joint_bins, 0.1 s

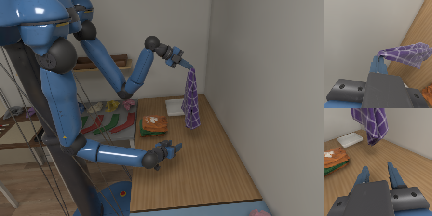R joints 10 -15 93 73 -55 -95, 468 -107 206, 64 68 -35, 75 -66 9, 50. L joints -21 21 131 -13 -97 -73, 587 73 558, 82 -7 -56, -57 -12 -82, 2. Torso joints 839. Camera 319 -837 895, 10 84 -53, 99 -15 -5

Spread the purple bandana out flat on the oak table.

129 128 123 137 128 122 136 124 127 126 127 129 132 0 128
